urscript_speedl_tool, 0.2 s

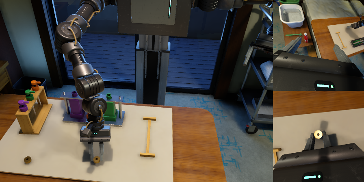R -150 778 586, 1 90 -44, -100 -1 -4, 26. L 467 473 759, -42 64 -64, -85 -3 53, 110. Base. Camera 820, 0 61 79, 100 -1 0

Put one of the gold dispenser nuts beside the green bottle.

speedl(in_tool([-0.054, -0.046, -0.158, 0.15, 0.01, -0.23]), a=5) # right
rq_move(218) # right
speedl(in_tool([0.000, 0.000, 0.000, 0.00, 0.00, 0.00]), a=5) # left
rq_move(0) # left
set_base([0.000, 0.000, 0.00])
